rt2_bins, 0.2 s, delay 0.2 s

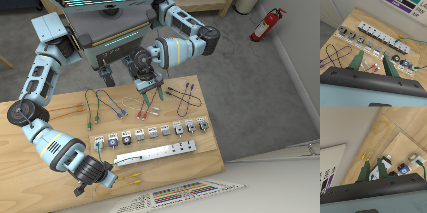R 644 -327 1038, 20 5 -98, -86 -46 -20, 22. L 465 -4 1126, 62 -2 -78, -5 -100 -1, 56. Base. Camera 686 -183 1847, -24 24 -94, 52 85 9

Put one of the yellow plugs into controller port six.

0 131 125 101 130 137 78 204 125 105 131 127 124 134 125 128 128 128
